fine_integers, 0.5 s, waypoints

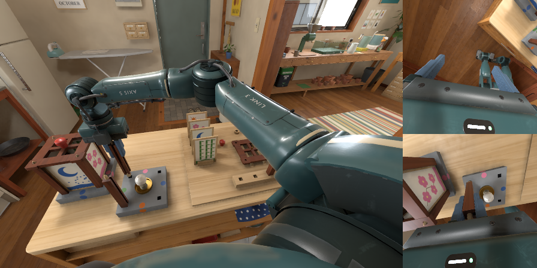R 534 -17 165, 0 0 -100, -39 -92 0, 20. L 352 385 342, 0 0 -100, 0 -100 0, 110. Base. Head -35 40. Camera 99 -49 529, 63 -44 -64, -57 -82 0
53404,-1681,16515,-30765,6287,-3,1980,35166,38463,34232,-31415,-19,-11,11000,0,0,0,-6099,6967

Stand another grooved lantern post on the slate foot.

53404,-1681,15715,-30822,6378,96,1384,35172,38462,34225,-31416,-20,-9,11000,-6,15,-1,-6020,6977
